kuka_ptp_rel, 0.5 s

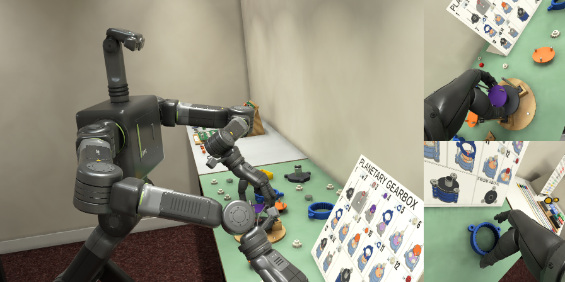R joints 86 65 -102 76 -119 46 -125, 565 -516 45, 0 0 -100, 88 -47 0, 96, tips 15 -12 123, 24 106 124, 6 106 125, -10 41 66, -21 39 60. L joints 81 9 -91 105 42 -88 84, 432 -82 91, 0 3 -100, -98 21 0, 54, tips 15 -11 124, 23 -80 126, 6 -80 125, -10 -41 61, -21 -40 56. Torso joints 293. Base. Camera 669 -1317 628, -26 93 -24, 96 24 -12

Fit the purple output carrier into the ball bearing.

R: PTP_REL {A1 -0.25, A2 -0.24, A3 0.02, A4 -0.42, A5 0.40, A6 -0.17, A7 -0.20}
L: PTP_REL {A1 0.00, A2 -0.03, A3 0.01, A4 -0.05, A5 0.01, A6 0.00, A7 -0.03}
L: GRIP(39.2)
